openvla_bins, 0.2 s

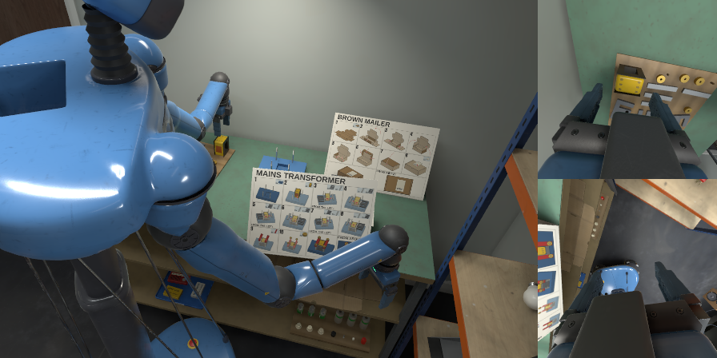R 306 322 1108, -4 76 65, 38 62 -69, 94. L -207 -227 1680, -4 76 65, -32 61 -73, 84. Base. Camera 1936, 4 -76 -65

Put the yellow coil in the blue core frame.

128 128 128 128 128 128 255 128 128 128 128 128 128 229 128 128 128
